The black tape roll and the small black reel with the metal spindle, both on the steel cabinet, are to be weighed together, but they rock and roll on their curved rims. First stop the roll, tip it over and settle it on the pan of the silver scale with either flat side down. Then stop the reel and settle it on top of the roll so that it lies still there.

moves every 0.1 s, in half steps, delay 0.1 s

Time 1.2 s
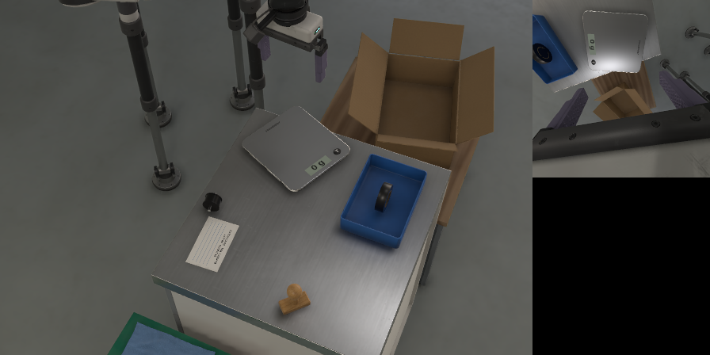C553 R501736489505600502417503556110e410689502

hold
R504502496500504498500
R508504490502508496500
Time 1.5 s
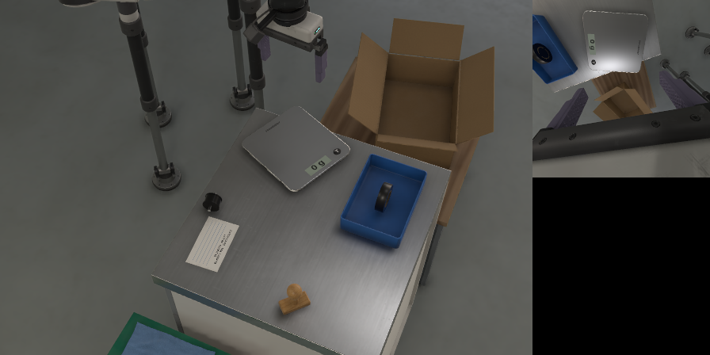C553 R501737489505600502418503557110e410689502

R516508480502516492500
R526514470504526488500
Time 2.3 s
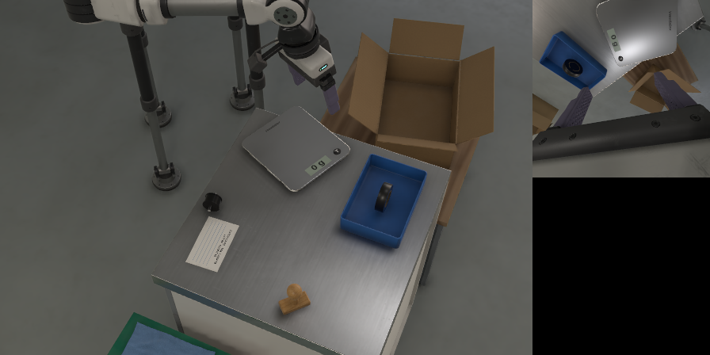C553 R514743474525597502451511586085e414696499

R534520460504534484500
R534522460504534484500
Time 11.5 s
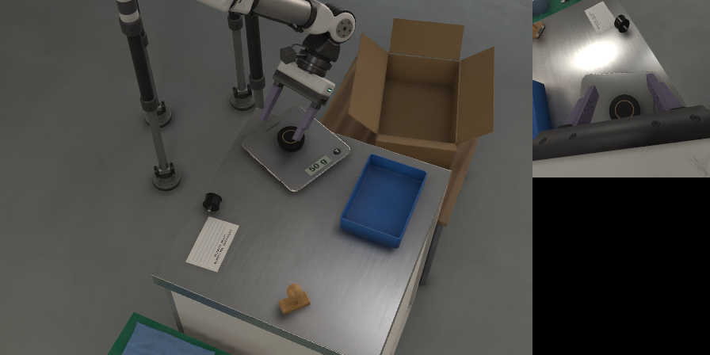C553 R491769479453570446423496563074e444679497

R428486442526476486500e338530531
R426494440524476486500e352540541
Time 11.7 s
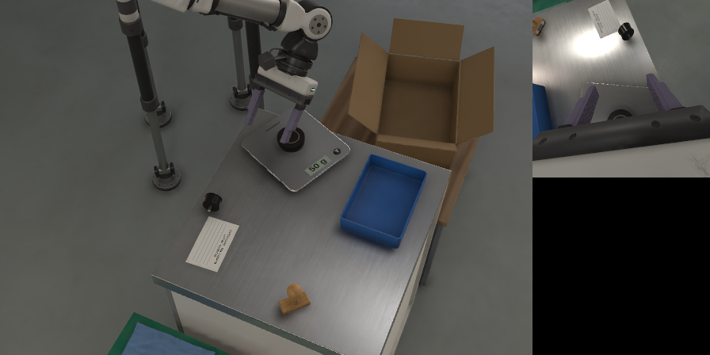C553 R482765472464579450416495553063e417683501

R426504440524476486500e372540547
R428514442524476486500e396532548
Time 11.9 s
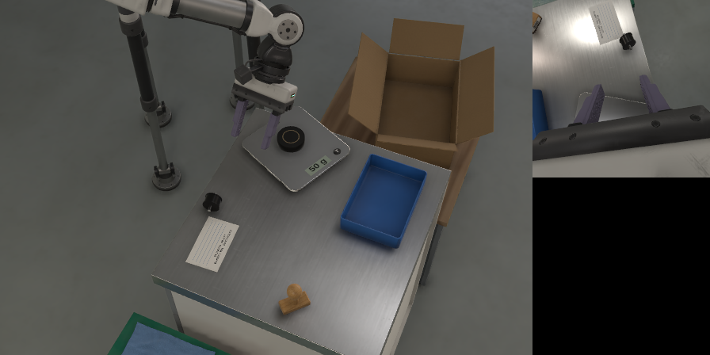C553 R475765465473585455411496545055e403687506

R436524446524476486500
R448532452522478486500
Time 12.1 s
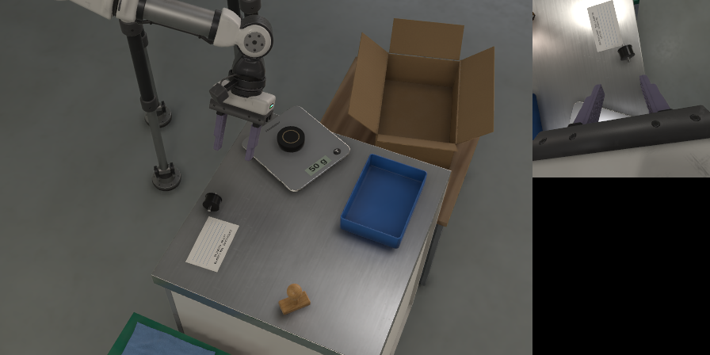C553 R467767459482590461407497537055e394690511

R464532464518482490500
R480526478512488494500
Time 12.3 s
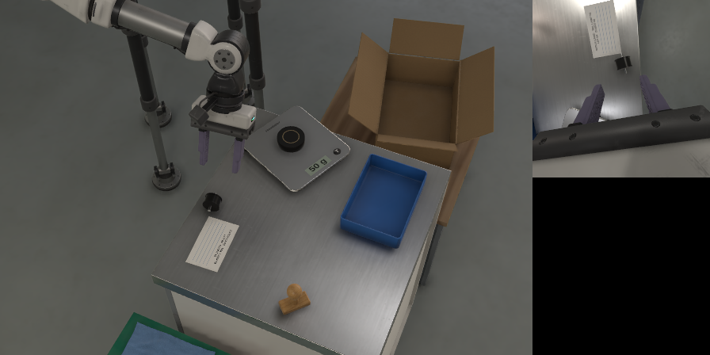C553 R462770454489594467404499529055e390694513

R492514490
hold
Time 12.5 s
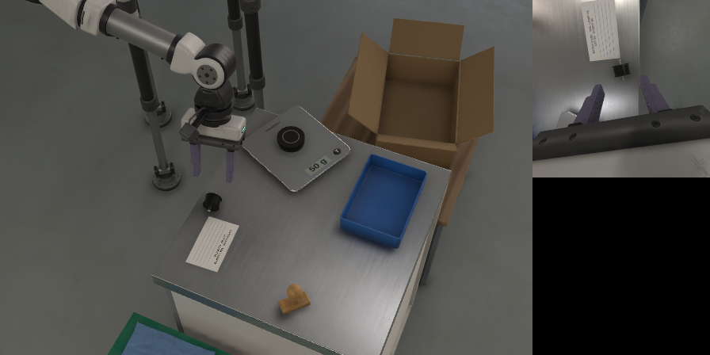C553 R460773453492595471403500526055e389695513

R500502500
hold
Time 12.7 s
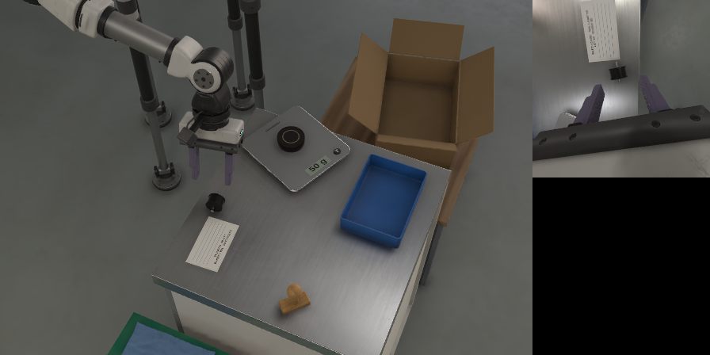C553 R460773452492595471403500526055e389695513

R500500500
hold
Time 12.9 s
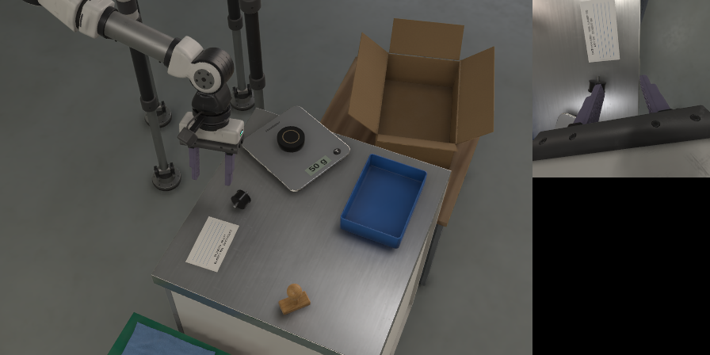C553 R460773452492595470403500526055e389695513

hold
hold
